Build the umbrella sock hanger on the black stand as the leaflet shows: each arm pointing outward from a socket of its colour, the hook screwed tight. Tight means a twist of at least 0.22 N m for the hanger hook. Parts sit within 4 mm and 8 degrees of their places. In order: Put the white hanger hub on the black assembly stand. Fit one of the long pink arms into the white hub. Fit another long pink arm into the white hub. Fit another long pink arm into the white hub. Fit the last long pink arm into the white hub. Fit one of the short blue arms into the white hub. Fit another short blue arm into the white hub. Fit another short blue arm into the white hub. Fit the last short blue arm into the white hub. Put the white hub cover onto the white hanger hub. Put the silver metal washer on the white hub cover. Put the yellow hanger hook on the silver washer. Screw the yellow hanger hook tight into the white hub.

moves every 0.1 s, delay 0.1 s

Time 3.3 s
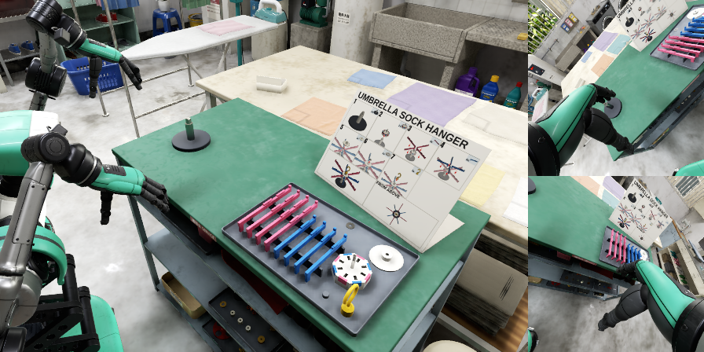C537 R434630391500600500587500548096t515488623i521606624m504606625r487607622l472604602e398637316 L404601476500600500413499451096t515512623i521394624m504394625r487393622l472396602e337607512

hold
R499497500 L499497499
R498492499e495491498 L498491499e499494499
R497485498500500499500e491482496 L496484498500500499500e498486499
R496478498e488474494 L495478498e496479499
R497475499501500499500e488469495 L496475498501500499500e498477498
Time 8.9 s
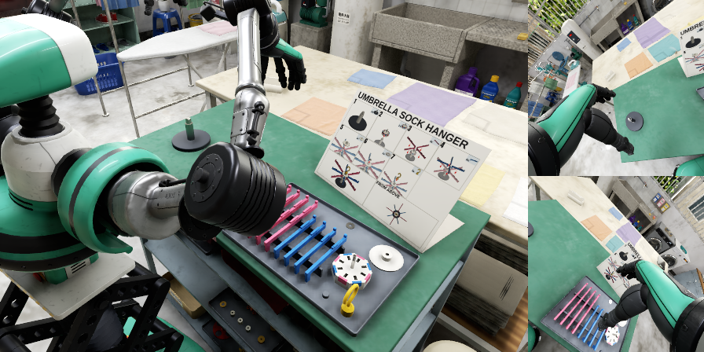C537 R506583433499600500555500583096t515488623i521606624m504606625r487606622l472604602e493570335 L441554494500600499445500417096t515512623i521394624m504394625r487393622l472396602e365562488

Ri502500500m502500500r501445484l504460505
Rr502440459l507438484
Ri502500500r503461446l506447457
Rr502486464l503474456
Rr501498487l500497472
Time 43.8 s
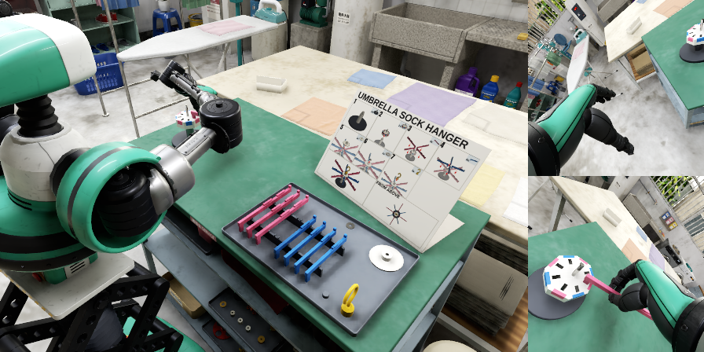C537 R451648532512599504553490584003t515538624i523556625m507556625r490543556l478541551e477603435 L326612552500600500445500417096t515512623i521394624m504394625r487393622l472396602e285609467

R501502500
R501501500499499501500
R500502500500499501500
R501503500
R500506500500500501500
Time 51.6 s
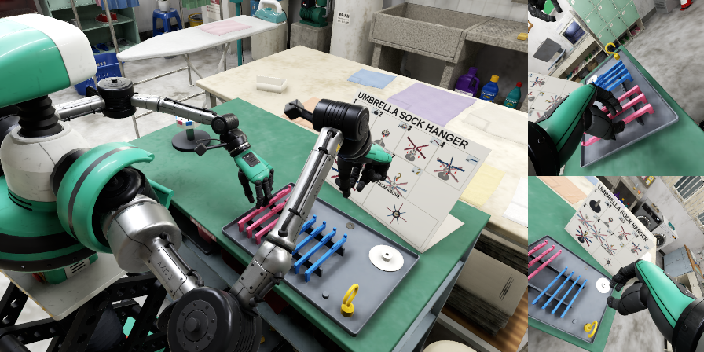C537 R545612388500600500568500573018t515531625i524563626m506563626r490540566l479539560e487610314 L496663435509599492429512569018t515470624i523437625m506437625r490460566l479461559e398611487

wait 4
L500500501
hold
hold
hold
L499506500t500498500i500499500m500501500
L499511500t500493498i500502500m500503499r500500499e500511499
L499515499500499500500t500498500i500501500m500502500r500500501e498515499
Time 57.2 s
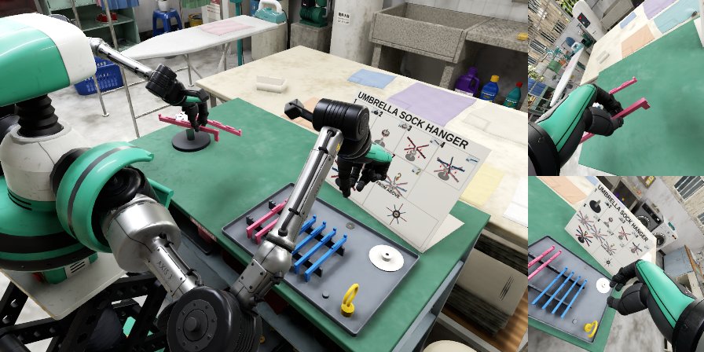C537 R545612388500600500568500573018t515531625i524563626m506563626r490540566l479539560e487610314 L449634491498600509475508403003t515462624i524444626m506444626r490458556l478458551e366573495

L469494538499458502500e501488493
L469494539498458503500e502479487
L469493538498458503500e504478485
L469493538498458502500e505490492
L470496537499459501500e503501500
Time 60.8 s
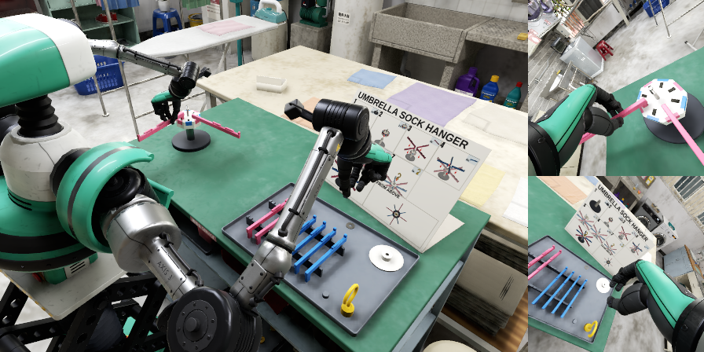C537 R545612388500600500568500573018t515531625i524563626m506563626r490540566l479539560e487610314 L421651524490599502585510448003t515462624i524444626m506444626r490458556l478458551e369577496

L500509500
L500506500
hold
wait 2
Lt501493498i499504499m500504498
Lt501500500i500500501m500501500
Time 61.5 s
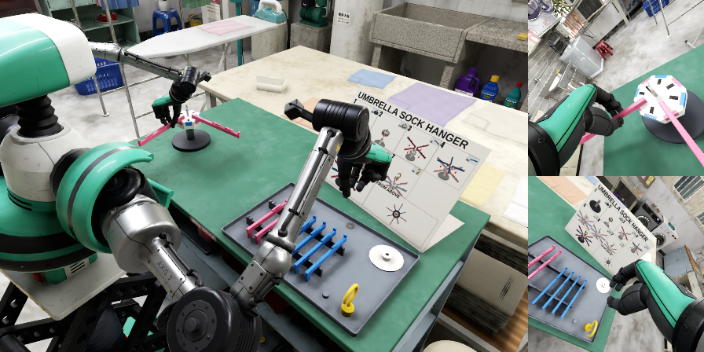C537 R545612388500600500568500573018t515531625i524563626m506563626r490540566l479539560e487610314 L421653524490599502585510448004t515462624i524444626m506443626r490458556l478458551e369578496

Lt500501500i500499500m500499500
Lt500501500i500498500m500498500
Lt500502499i500498499m500497499
Lt500502500i500497500m500497500
Lt500505500i500495500m500495500r500500503l501502502
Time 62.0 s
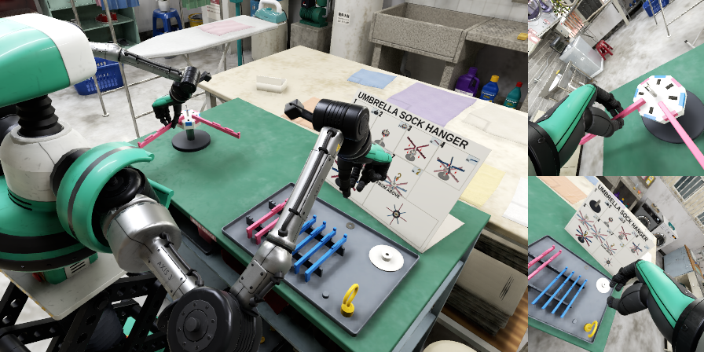C537 R545612388500600500568500573018t515531625i524563626m506563626r490540566l479539560e487610314 L421653524490599502585510448009t515465624i524441626m506440625r490458556l478458551e369578497

Lr500501504l500501503
Lr500503505l501502506
Lr500501506l500501504
hold
Lr500499503l500500502
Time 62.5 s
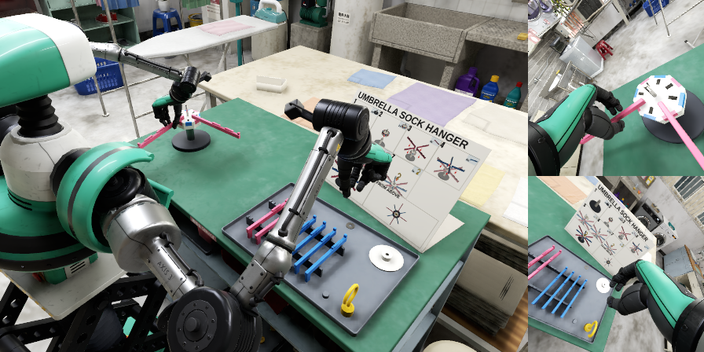C537 R545612388500600500568500573018t515531625i524563626m506563626r490540566l479539560e487610314 L421653524490599502585510448017t515469624i524437626m506436626r490460564l478460557e369578496

L500494500r500500502
L500484500
L500472499500501500500l500500501e496485494
L500460498500502500500r500500501e495480492
L504456492500509500500e492477490
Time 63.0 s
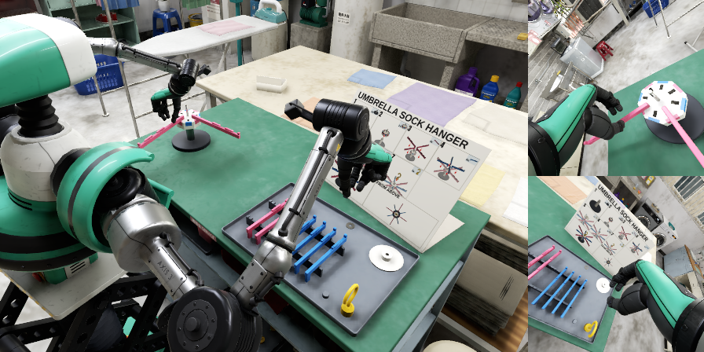C537 R545612388500600500568500573018t515531625i524563626m506563626r490540566l479539560e487610314 L421643524490599502584510447018t515469624i524437626m506436626r490460566l478460559e368573495

L510458485499519500500l501500501
L516471477498529501500
L520484472498536501500l501501501
L521495469498539502500
L522498469498540502500e491491496
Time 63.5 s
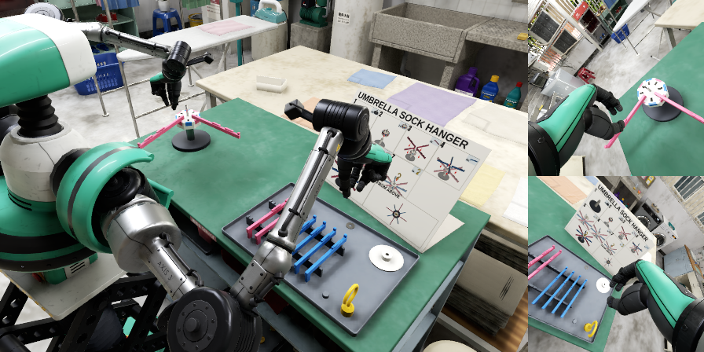C537 R545612388500600500568500573018t515531625i524563626m506563626r490540566l479539560e487610314 L430631513490599504548508413018t515469624i524437626m506436626r490460566l479461560e363565491

L522498469498541501500e491493497
L522499469498541501500e491495498
L522499469499540502500e490498501
L522499469499540502500e491500502
L522499469499541502500e491502503
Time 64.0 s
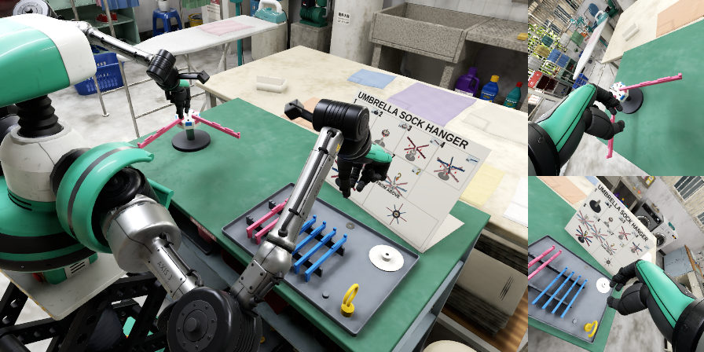C537 R545612388500600500568500573018t515531625i524563626m506563626r490540566l479539560e487610314 L441630497491599509478507403018t515469624i524437626m506436626r490460566l479461560e359563490

L522499469499541502500e492504504
L521499469499540502500e494506505
L522499469500540502500e496507506
L522499469500541502500e498509506
L522499469500541502500e500511507
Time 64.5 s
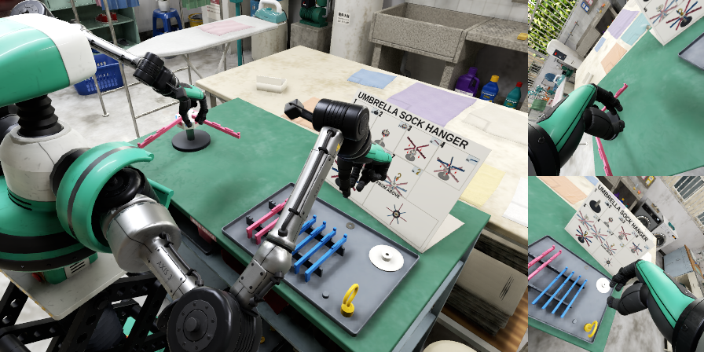C537 R545612388500600500568500573018t515531625i524563626m506563626r490540566l479539560e487610314 L453629481494599514419504441018t515469624i524437626m506436626r490460566l479461560e357565492

L521499469501540502500e503512507
L521499470501540502500e507513507
L522499470501541502500e511515507
L522499470501541501500e515517507
L521500471501539501500
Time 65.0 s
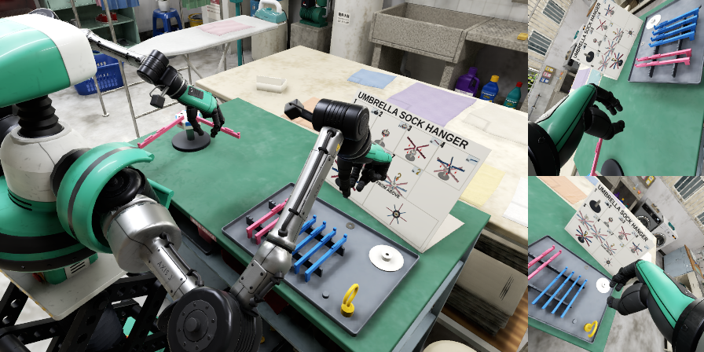C537 R545612388500600500568500573018t515531625i524563626m506563626r490540566l479539560e487610314 L464629466502598519400501509018t515469624i524437626m506436626r490460566l479461560e362572495

L519500473501536501500
L516500478501530500500
L512500484500522500500
L507500490500514500500
hold
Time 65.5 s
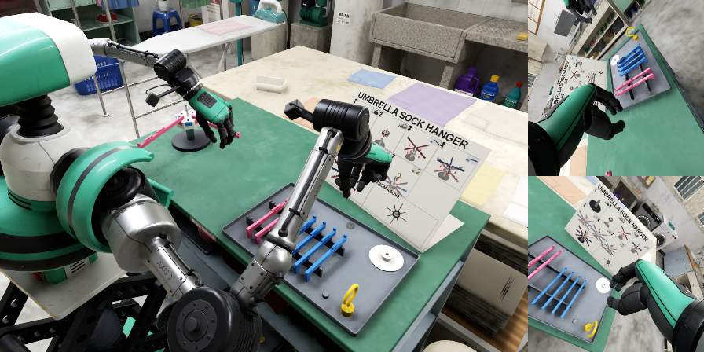C537 R545612388500600500568500573018t515531625i524563626m506563626r490540566l479539560e487610314 L472629456510598518415499553018t515469624i524437626m506436626r490460566l479461560e370580497

hold
hold
B501497495
B504487481
B507474463
B509465449
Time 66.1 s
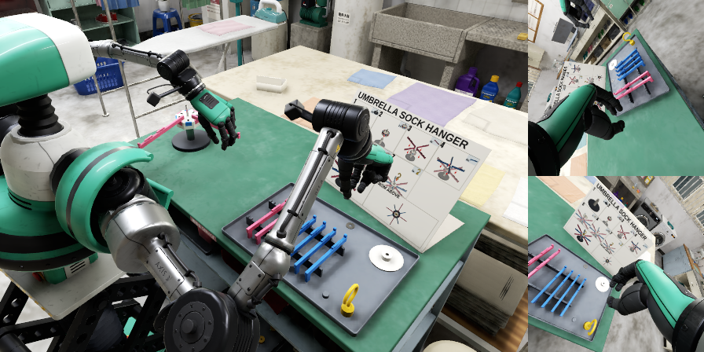C537 R546611383501600499571500570018t515531625i524563626m506563626r490540566l479539560e488610307 L476628452512598517418501557018t515469624i524437626m506436626r490460566l479461560e381581496

B509462443
B508465448
B506474462
B503487481
hold
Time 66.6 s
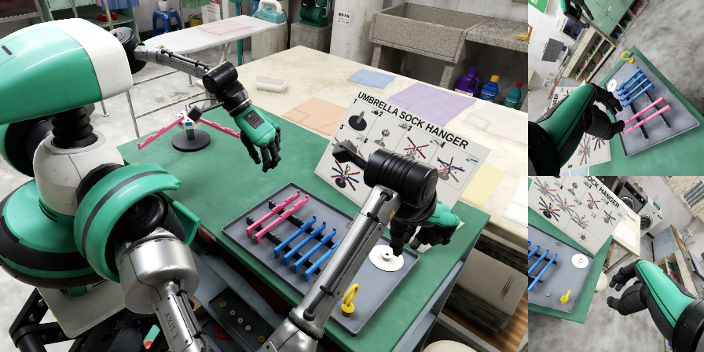C537 R561613349499600500581501558018t515531625i524563626m506563626r490540566l479539560e488610288 L502629429514598516428499569018t515469624i524437626m506436626r490460566l479461560e411581491

hold
hold
hold
hold
hold
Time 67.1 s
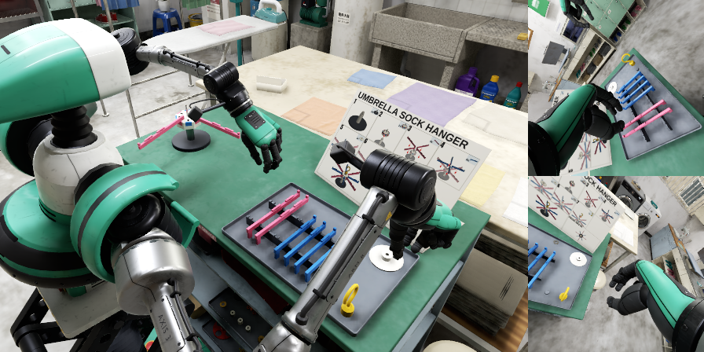C537 R560612349500600500582500558018t515531625i524563626m506563626r490540566l479539560e488610288 L502629430514598515428500570018t515469624i524437626m506436626r490460566l479461560e411581491

hold
hold
hold
hold
L500508499499500499500
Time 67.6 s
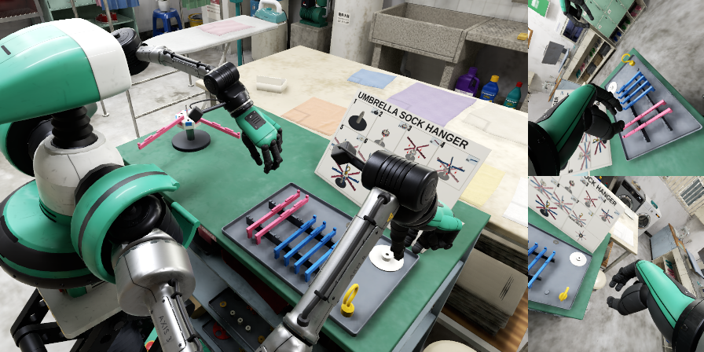C537 R559612350500600500582500558018t515531625i524563626m506563626r490540566l479539560e488610288 L501629430514598515428500570018t515469624i524437626m506436626r490460566l479461560e410581491

L500519500498501498500
L499533501497501497500
L499542501496501496500e497519508
L500548501496501495500
L500547500496502496500
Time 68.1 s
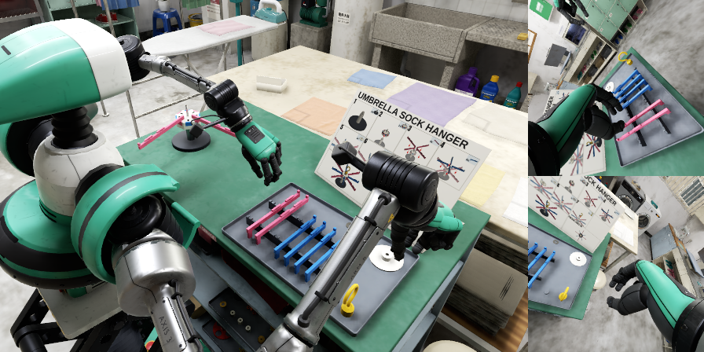C537 R559612350500600500582500558018t515531625i524563626m506563626r490540566l479539560e488609288 L501643430519598510429506570018t515469624i524437626m506436626r490460566l479461560e409589494

L499544499497501497500
L500537500498501498500
L500529501e502512501
L500521501
L500511500
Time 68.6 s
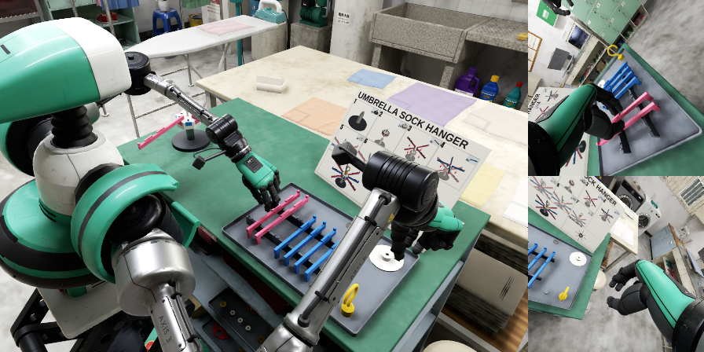C537 R559612350500600500582500558018t515531625i524563626m506563626r490540566l479539560e488609288 L502662429523597506431512571018t515469624i524437626m506436626r490460566l479461560e410598495

hold
hold
hold
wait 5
L499508499500499500500t501498500i500503499m500502499
L499516499t501493498i499505498m500504498r500500498l500499499
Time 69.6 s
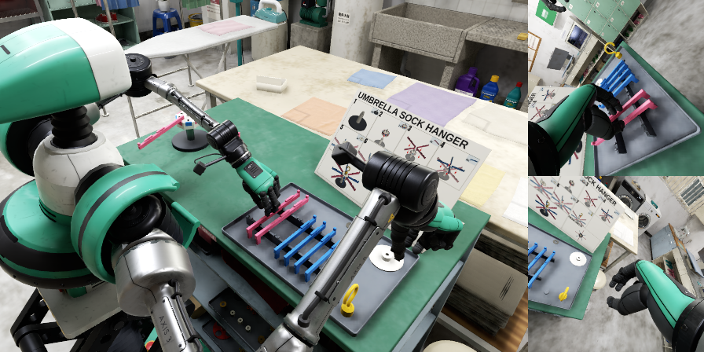C537 R559612350500600500582500558018t515531625i524563626m506563626r490540566l479539560e488609288 L502665429523597506431512571017t515469624i524437626m506437625r490460566l479461560e411599495

L499520499t501498500i500502500m500502500r500500499
L500517500t501494498i500503499m500503499r500500498l500500499
L500510500t501491498i499505499m500504499r500500497l500500497
Lt499503501i500499500m500500501r500500501l500500501
Lm500498501
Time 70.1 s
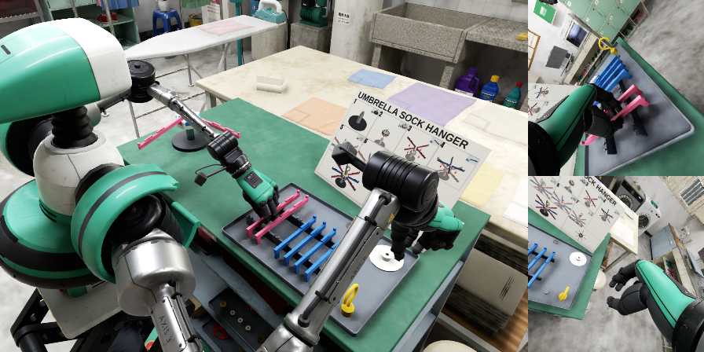C537 R559612350500600500582500558018t515531625i524563626m506563626r490540566l479539560e488609288 L501671429523597506430512571008t516464623i523441625m506441625r490460564l479461558e412603495

Lt499507502i501496501r500500502l500500502
L500500500t500503501i500498501r500500501
hold
Lt500499500i500501500
Lt500493499i500506499m500505500
hold
Lt500494500i500505500m500505500
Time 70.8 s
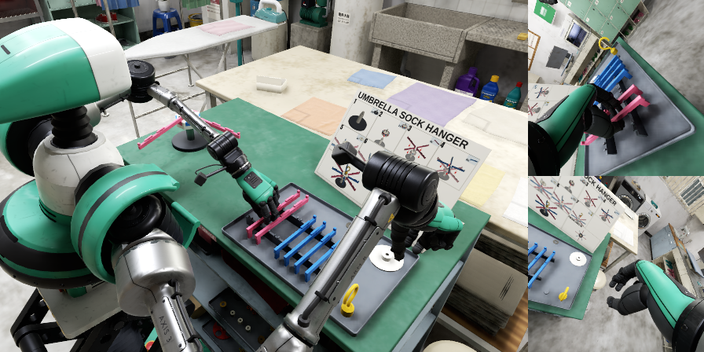C537 R559612350500600500582500558018t515531625i524563626m506563626r490540566l479539560e488609288 L501672429523597507430512571009t515465624i524441625m506441625r490460566l478461560e411603495

Lt500500501i500504500
Lt501496498i499501499m500502498r500500499
Lt501489496i499504498m500505498r500500497l500500498
Lt502483493i498506497m499506496l501500497
Lt501485495r500500497
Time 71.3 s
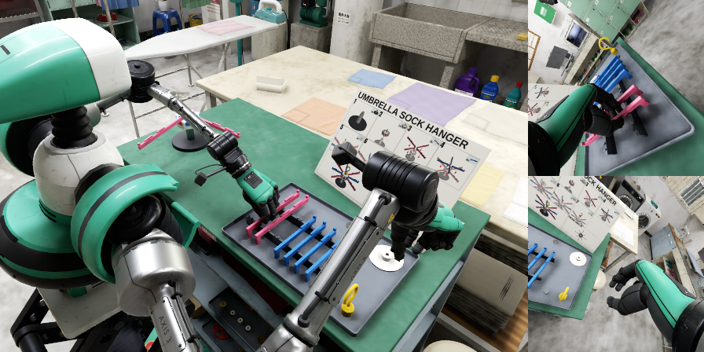C537 R559612350500600500582500558018t515531625i524563626m506563626r490540566l479539560e488609288 L501672429523597507430512571004t515462624i523443625m506444625r490460564l479461558e412603495

L500493500i499507498m499507497r500500497l501499497
L499483500r500500497
L499471500r500500497l500500498e496482501
L499461500r500500497l500500498e495477500
L498454504500499500500e490477502
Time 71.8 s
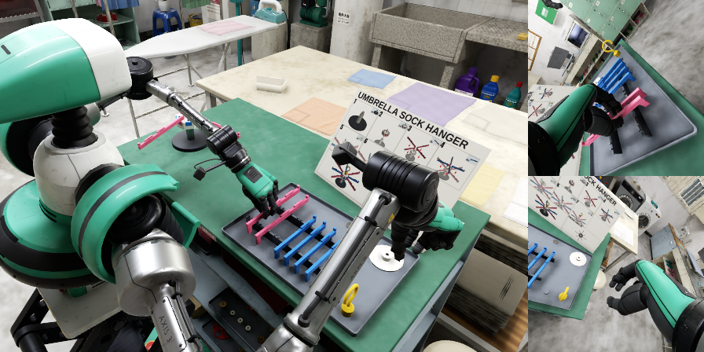C537 R559612350500600500582500558018t515531625i524563626m506563626r490540566l479539560e488610288 L501664429523597507430512571003t515462624i524444625m506444625r490460560l479460555e410597495

L495450512r500499497l500499498e482478505
L488459526501499500500
L482469542501498500500
L476481554501498500500r499499499l500499499
L474488560501498500500e451507514
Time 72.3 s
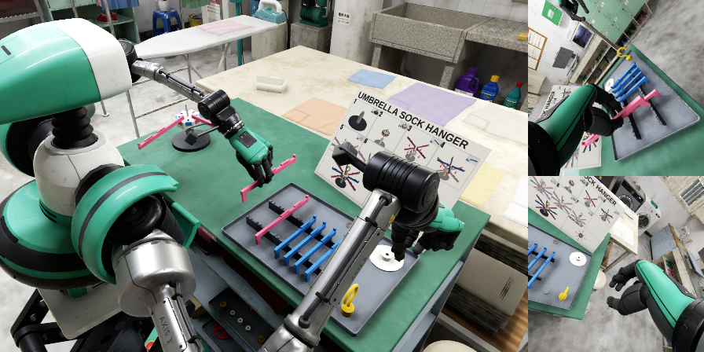C537 R560612349500600500582500558018t515531625i524563626m506563626r490540566l479539560e488610288 L496644441523597508429511569003t515462624i524444625m506444625r490459557l479459552e394592501

L473492562502497501500e450508511
L473493562502497501500r500498499l500500499e453509507
L473493562501497501500e456512504
L474492563501497500500e459510501
L473493563502497501500e463508499
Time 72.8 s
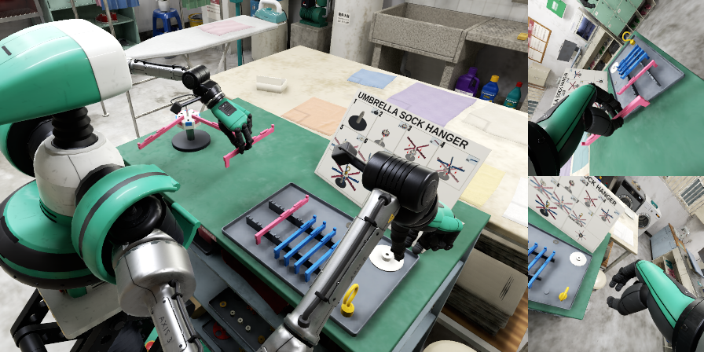C537 R559612350500600500582500558018t515531625i524563626m506563626r490540566l479539560e488609288 L482639472523597511425510566003t515462624i524444625m506444625r490457556l478458551e370596504

L473494563502497501500e469505497
L474493562502498501500
L474491562502498500500
L473494562501497501500
L474492562502497501500
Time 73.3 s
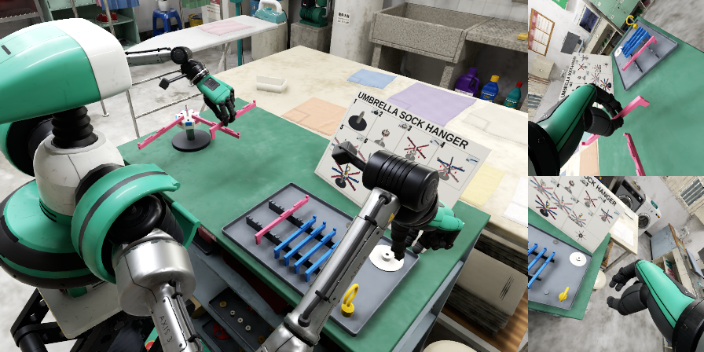C537 R559612350500600500582500558018t515531625i524563626m506563626r490540566l479539560e488610288 L468635504523596515423509563003t515462624i524444625m506444625r490457556l478458551e357600502

L474492562502497501500e492500498
L474492562502497500500e496499499
L474491562502497500500e501498500
L474492561502497500500e507498502
L475495559502497501500e511497502
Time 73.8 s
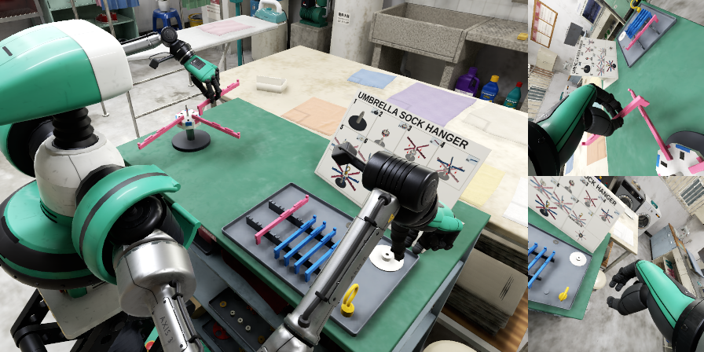C537 R559612350500600500582500558018t515531625i524563626m506563626r490540566l479539560e488610288 L454631536522596519420507559003t515462624i524444625m506444625r490457556l478458551e356599501

L476502556501497501500e515499503
L481511546501498501500
L487523532501498501500
L494528517
L498527507
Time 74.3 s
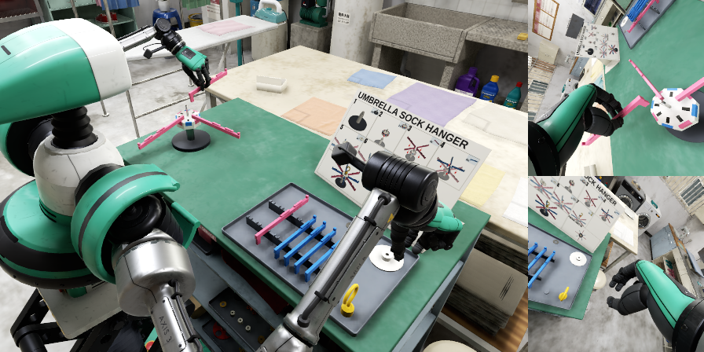C537 R559612350500600500582500558018t515531625i524563626m506563626r490540566l479539560e488610288 L444637558520596521417505556003t515462624i524444625m506444625r490457556l478458551e362601503

L500518501501500500500
L500508499i498507497
hold
L500500500
hold
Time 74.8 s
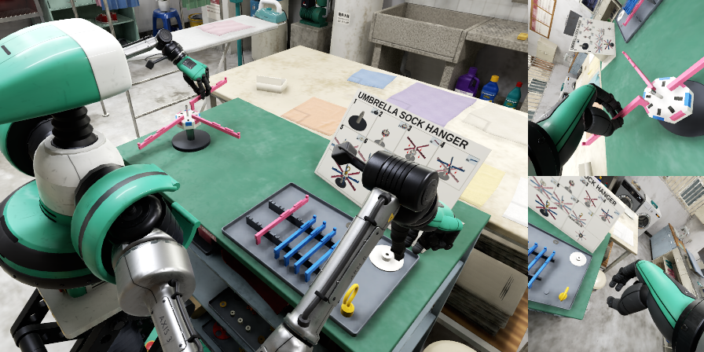C537 R559612350500600500582500558018t515531625i524563626m506563626r490540566l479539560e488610288 L444643559520596521417505556003t515462624i523444625m506444625r490457556l478458551e362603503

hold
hold
L499502501
L499505502
L499506502
L499505501
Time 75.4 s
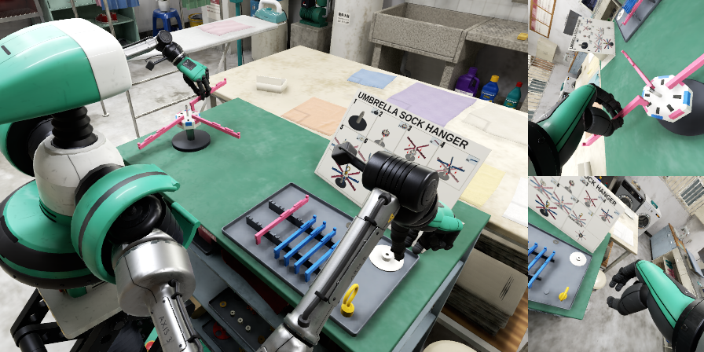C537 R559612350500600500582500558018t515531625i524563626m506563626r490540566l479539560e488610288 L444645560520596521417505556003t515462624i523444625m506444625r490457556l478458551e362604503

L499503500
L500503499
L500502499502500500500
L500502498503500500500
L499502498503500501500
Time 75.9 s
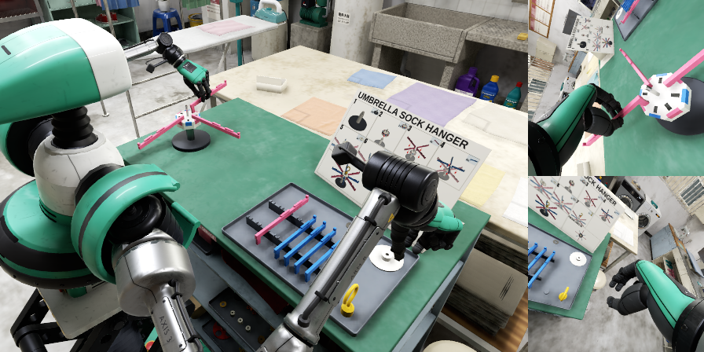C537 R559612350500600500582500558018t515531625i524563626m506563626r490540566l479539560e488610288 L444646560520595523417504556003t515462624i523444625m506444625r490457556l478458551e361604503

L500503499
L500503499t501486495m500506498
hold
L500500500
hold
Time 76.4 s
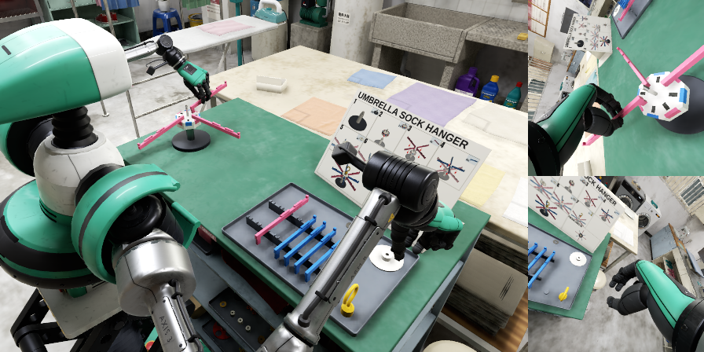C537 R559612350500600500582500558018t515531625i524563626m506563626r490540566l479539560e488610288 L444648559519595525417502556003t514462624i523444625m506444625r490457556l478458551e360605503

hold
L500502500
L500504500
L500507500
L500508500
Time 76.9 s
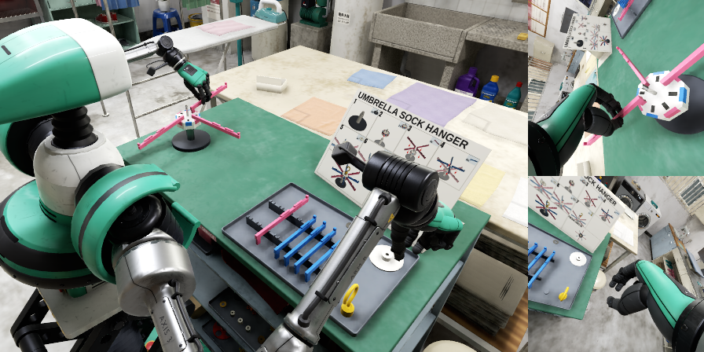C537 R559612350500600500582500558018t515531625i524563626m506563626r490540566l479539560e488610288 L444649559519595525417502556003t514462624i523444625m506444626r490457556l478458551e360605503

L500508500
L500507500
L500504500
hold
hold
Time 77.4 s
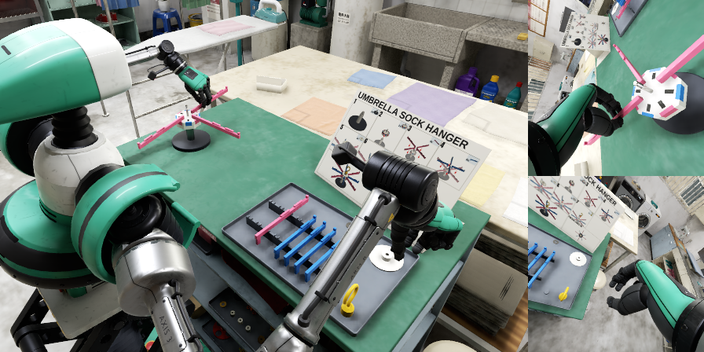C537 R559612350500600500582500558018t515531625i524563626m506563626r490540566l479539560e488610288 L444652560519595525417502556003t514462624i523444625m506444626r490457556l478458551e361606503

Lt501490496i500505498m500505497
Lt500496499i500502499m500502499
Lt500501500i500499500m500499500
Lt500501500i499498500m500498500
Lt500501500i499498500m500498500
Lt500502500i500497500m500497500
Lt500505500i500495500m500495500r500501501l500501501
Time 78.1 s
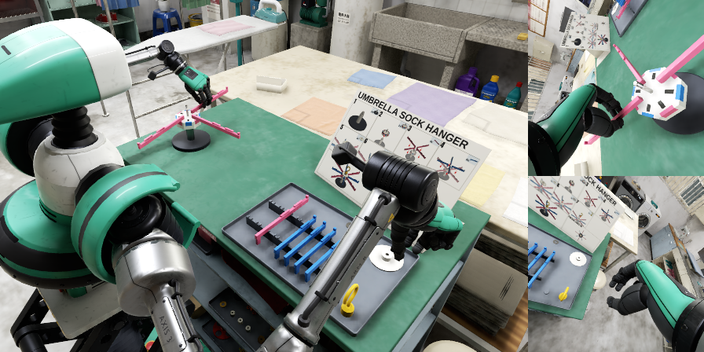C537 R559612350500600500582500558018t515531625i524563626m506563626r490540566l479539560e488610288 L444652560519595525417502556008t514464624i522442625m506441625r490457556l478458551e360606503

L500500500t501505500i501496500r500501502
Lr500502506l501502505
Lr500501504l501501504
Lr500501507l501502504
Lr500501505l501501503
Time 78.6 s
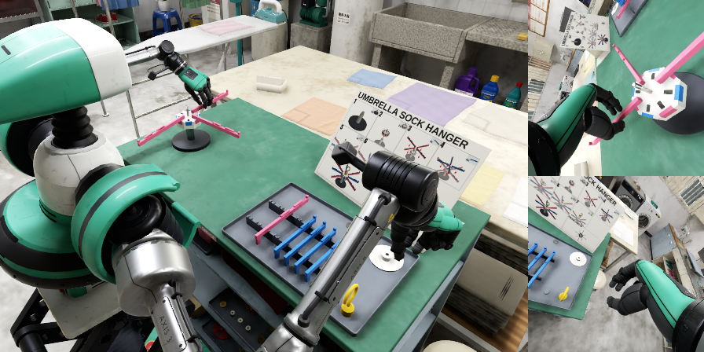C537 R559612350500600500582500558018t515531625i524563626m506563626r490540566l479539560e488610288 L444652560519595525417502556017t515469624i523437625m506437625r490459561l478460555e360606503

L500498500
L499490500r500500502l500500502
L500479499r500500501e499490499
L501466495l500500501
L505458489l500500501
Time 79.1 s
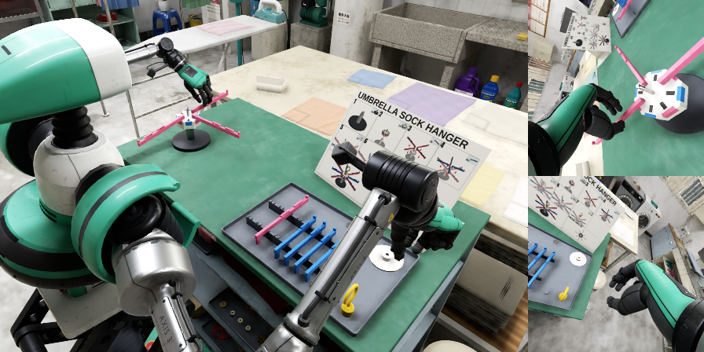C537 R559612350500600500582500558018t515531625i524563626m506563626r490540566l479539560e488610288 L444647559519595525417502556017t515469624i523437625m506437625r490460566l478461558e360603503

L512465474499501501500
L519478459498502502500
L524493447497502503500e493495498
L526502443497502503500e496495499
L527508441496502503500
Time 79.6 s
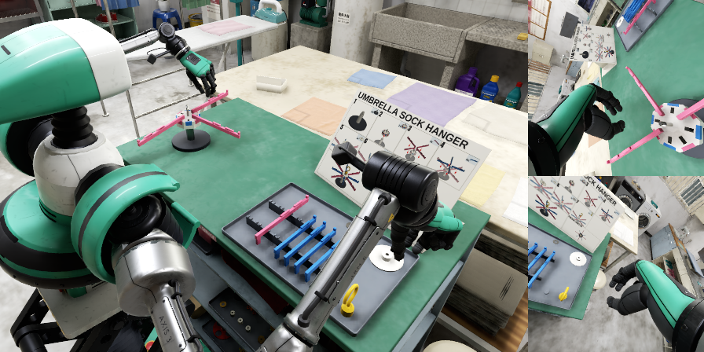C537 R559612350500600500582500558018t515531625i524563626m506563626r490540566l479539560e488609288 L452635541517596522418501558017t515469624i523437625m506437625r490460566l478462559e358599502

L527510441496502502500
L528509441497502502500
L527509441497503502500
L527508441497503502500e518495503
L527509441496503502500e522495503
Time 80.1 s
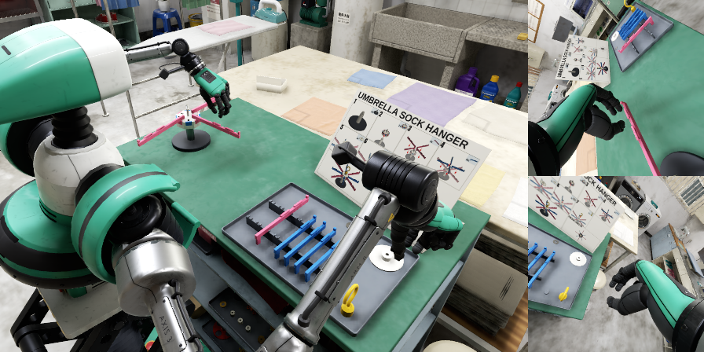C537 R559612350500600500582500558018t515531625i524563626m506563626r490540566l479539560e488610288 L466640511513598516421501561017t515469624i523437625m506437625r490460566l478462559e362599503

L528508441497502502500e525495503
L527509441497502503500e529495502
L527509442497502503500e532495501
L527508442497502502500e535494499
L527510441497502502500e540496497
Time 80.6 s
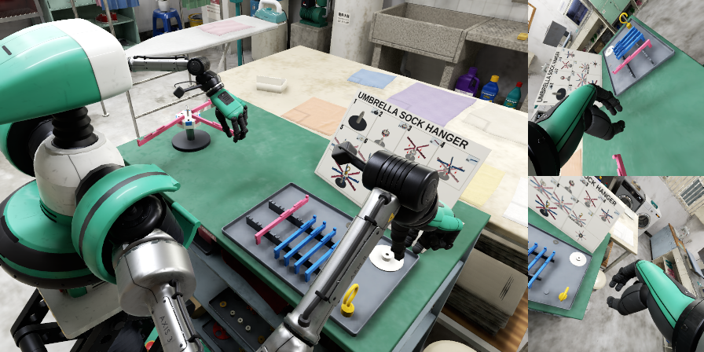C537 R559612350500600500582500558018t515531625i524563626m506563626r490540566l479539560e488610288 L481644481509599510423500564017t515469624i523437625m506437625r490460566l478462559e378596504

L528508441497503502500e543494494
L528508441497503502500e545495491
L527508441497502502500e547495487
L527508441497502502500e547497484
L527509442497502502500e547497480
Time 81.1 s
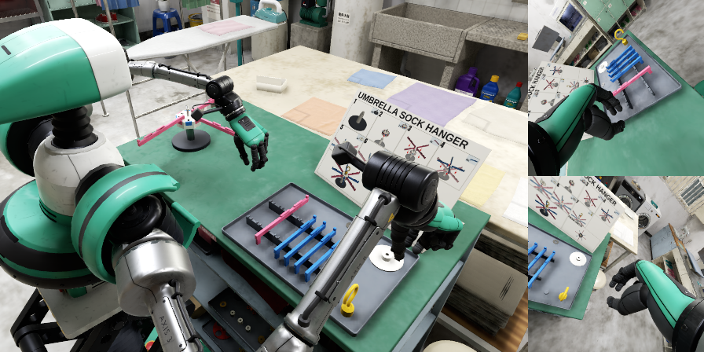C537 R559612350500600500582500558018t515531625i524563626m506563626r490540566l479539560e488610288 L495649451504600505426500567017t515469624i523437625m506437625r490460566l478462559e402594499

L527510444497502502500e546501477
L525513447497502502500e543503475
L520520458
L514527471499501501500
L507527486
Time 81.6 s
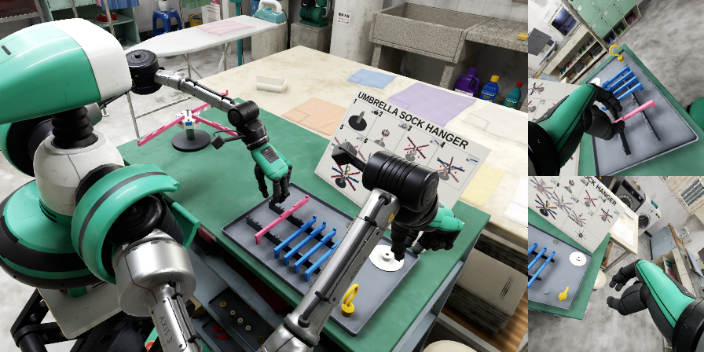C537 R560612349500600500582500558018t515531625i524563626m506563626r490540566l479539560e488610288 L507656425500600501428499570017t515469624i523437625m506437625r490460566l478462559e422596488

L503523496
L500513501
hold
L500500500
hold
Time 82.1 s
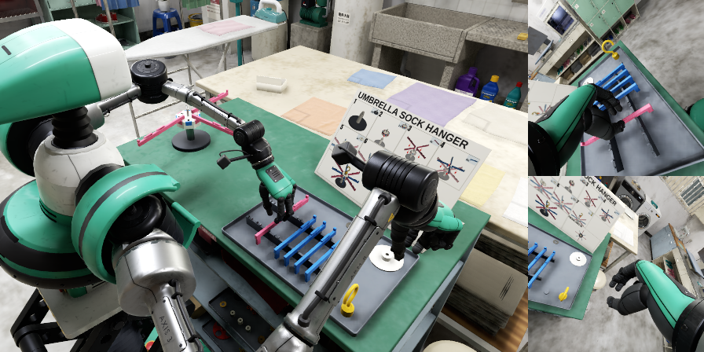C537 R559612350500600500582500558018t515531625i524563626m506563626r490540566l479539560e488610288 L508664423500600501428500570017t515469624i523437625m506437625r490460566l478462559e423599487

hold
hold
L499508501499500500500t500499500i500499501m500501500
L498516501t500495499i500501500m500503499r500500499l501499500e499504501
L499519501t500499500i500501500m500502500r499500500e502506499
L500516501500499500500t500497499i500502499m500502499r499500500
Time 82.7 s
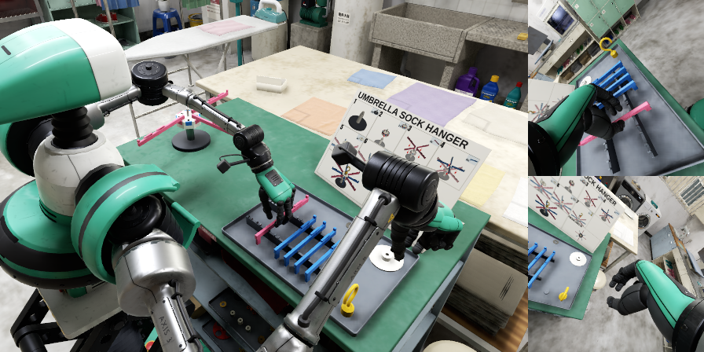C537 R559612350500600500582500558018t515531625i524563626m506563626r490540566l479539560e488610288 L508669423500600500428500570013t515467624i523438625m506439625r490460566l479461559e423601487

L500510500t501493498i500504499m500504499r500500498l500500499
Lt501500500i500499500m500501500r501500500l500500501
L500500500t500496499i500502500m500502499r500500499l500500499
Lt501492497i499503499m500503498r500500497l500500497
Lt501491497i499505499m500504498r500500497l501500497
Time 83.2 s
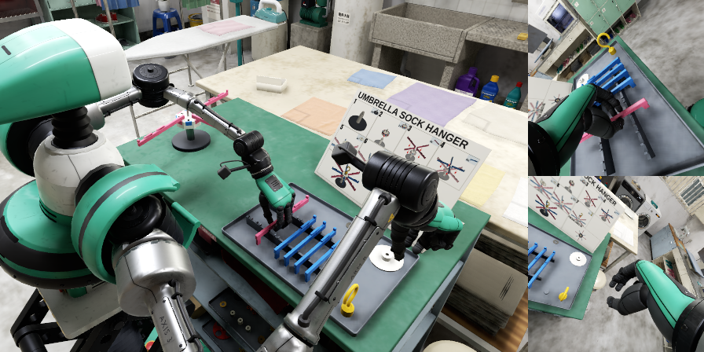C537 R559612350500600500582500558018t515531625i524563626m506563626r490540566l479539560e488610288 L508672423500600500428500569007t516463623i523441624m506442624r490460564l479461558e424602487

Lt499505502i500498501m500497502r500500502l500500502
Lt499507503m500496502r500500502l500500502
Lt500501501i500499501m500499501r500500503l500500502
Lt501490497i500505499m500506498r500499498l500500498
Lt502483494i499508497m499509496r500500497l501500497
